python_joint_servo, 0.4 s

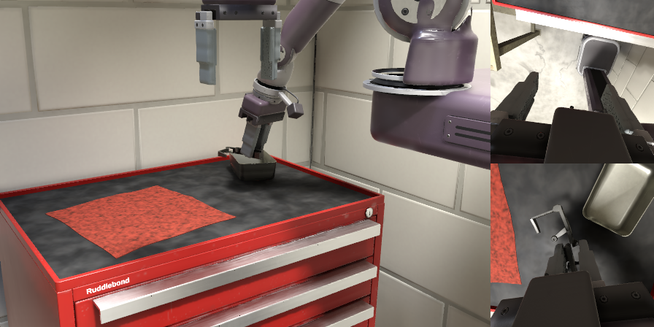R joints -32 57 20 63 -9 24 24, 548 95 92, 28 10 -96, 26 -96 -2, 21. L joints 32 -1 7 136 0 38 -32, 266 319 294, 0 0 -100, 0 -100 0, 94. Torso joints 934. Camera -375 751 378, 79 -55 -27, -57 -82 1
right.servo_j([-0.551, 0.986, 0.346, 1.098, -0.152, 0.420, 0.418])
right.gripper.move(0.021)
left.servo_j([0.562, -0.019, 0.124, 2.375, 0.000, 0.662, -0.562])
left.gripper.move(0.094)
torso.move(0.934)

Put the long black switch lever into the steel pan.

right.servo_j([-0.518, 1.095, 0.293, 0.917, -0.354, 0.642, 1.087])
right.gripper.move(0.016)
left.servo_j([0.562, -0.020, 0.124, 2.376, 0.000, 0.662, -0.563])
